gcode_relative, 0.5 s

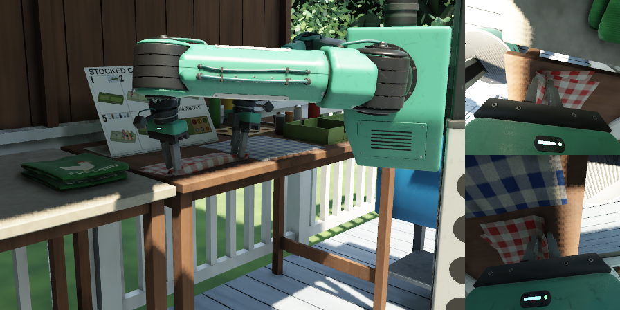R 493 -130 826, 7 15 -99, -90 44 0, 20. L 593 85 829, -7 -15 -99, 91 -41 0, 20. Base. Camera -21 1263 1142, 35 -91 -21, -93 -36 0

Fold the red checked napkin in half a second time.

T1 G91 G1 X-19.8 Y9.2 Z36.5 A0.4 B0.2 C2.7 S31.3
T2 G91 G1 X-19.9 Y12.5 Z60.4 A-2.4 B-4.5 C-11.0 S25.8
